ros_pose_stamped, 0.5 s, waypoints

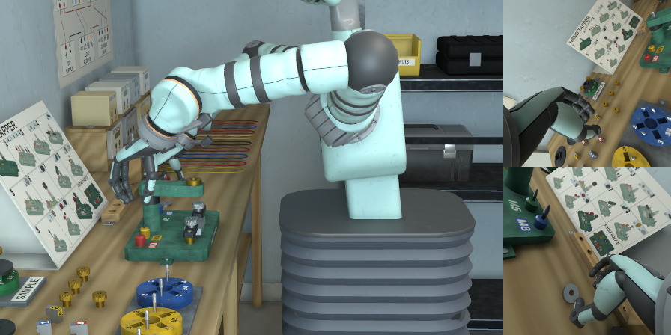R 470 -197 43, 0 0 -100, 94 34 0, 28, tips 13 11 90, 13 67 91, 5 37 63. L 403 453 219, 0 0 -100, -94 34 0, 19, tips 13 -24 105, 20 -55 105, 5 -55 105. Base. Camera 127 1760 617, 6 -96 -26, -100 -6 -1
right_pose: {position: {x: 0.4700, y: -0.1975, z: 0.0431}, orientation: {x: -0.573, y: -0.819, z: -0.001, w: 0.003}}
right_gripper: {position: 0.0281}
right_thumb: {thumb_x: 0.0132, thumb_y: 0.0114, thumb_z: 0.0903}
right_index: {index_x: 0.0133, index_y: 0.0674, index_z: 0.0912}
right_middle: {middle_x: 0.0052, middle_y: 0.0367, middle_z: 0.0626}
left_pose: {position: {x: 0.4026, y: 0.4535, z: 0.2185}, orientation: {x: 0.574, y: -0.819, z: 0.001, w: 0.000}}
left_gripper: {position: 0.0187}
left_thumb: {thumb_x: 0.0125, thumb_y: -0.0239, thumb_z: 0.1046}
left_index: {index_x: 0.0201, index_y: -0.0554, index_z: 0.1052}
left_middle: {middle_x: 0.0053, middle_y: -0.0549, middle_z: 0.1050}
base: {forward: 0.0000, left: 0.0000, turn_left: 0.000}

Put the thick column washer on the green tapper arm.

right_pose: {position: {x: 0.4711, y: -0.1981, z: -0.0029}, orientation: {x: -0.573, y: -0.820, z: -0.001, w: 0.002}}
right_gripper: {position: 0.0284}
right_thumb: {thumb_x: 0.0131, thumb_y: 0.0112, thumb_z: 0.0901}
right_index: {index_x: 0.0132, index_y: 0.0674, index_z: 0.0916}
right_middle: {middle_x: 0.0051, middle_y: 0.0367, middle_z: 0.0627}
left_pose: {position: {x: 0.4026, y: 0.4537, z: 0.2184}, orientation: {x: 0.574, y: -0.819, z: 0.000, w: 0.000}}
left_gripper: {position: 0.0194}
left_thumb: {thumb_x: 0.0124, thumb_y: -0.0231, thumb_z: 0.1044}
left_index: {index_x: 0.0201, index_y: -0.0556, index_z: 0.1053}
left_middle: {middle_x: 0.0052, middle_y: -0.0547, middle_z: 0.1046}
base: {forward: 0.0001, left: 0.0001, turn_left: 0.000}
